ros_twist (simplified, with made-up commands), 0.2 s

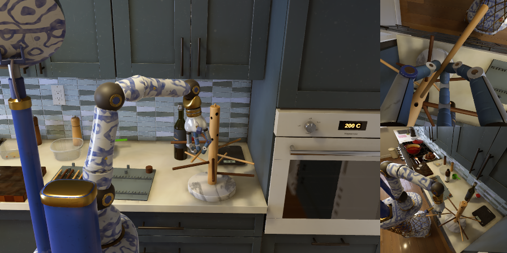R 313 -335 271, -5 -16 -98, 30 94 -17, 6, tips 0 -14 147, 7 6 145, -7 6 145. Base. Camera -969 -372 906, 92 5 -38, 6 -100 1

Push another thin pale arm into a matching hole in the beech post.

twist: {linear: {x: 0.011, y: -0.018, z: 0.000}, angular: {x: 0.00, y: 0.00, z: 0.00}}
gripper: {position: 0.000}
thumb: {thumb_x: 0.000, thumb_y: 0.000, thumb_z: 0.000}
index: {index_x: 0.000, index_y: 0.000, index_z: 0.000}
middle: {middle_x: 0.000, middle_y: 0.000, middle_z: 0.000}
cmd_vel: {linear: {x: 0.000, y: 0.000}, angular: {z: 0.00}}
